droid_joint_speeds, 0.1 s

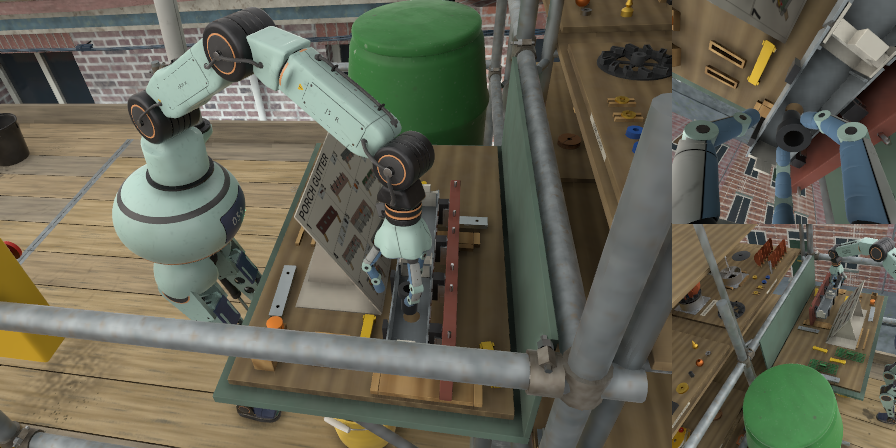R joints 28 47 66 -6 60 -24, 554 -332 187, -2 -14 -99, 100 -1 -2, 51, tips 0 -39 147, 26 15 147, -27 14 147. Torso joints 310. Base. Camera 622 -947 879, -21 73 -65, 98 18 -11

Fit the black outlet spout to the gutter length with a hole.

[-0.01, 0.00, 0.02, -0.03, -0.03, 0.02, 0.75, 0.000, 0.000, 0.000, 0.000, 0.000, 0.000, 0.000, 0.000, 0.000, 0.000, 0.000, 0.000, 0.00]
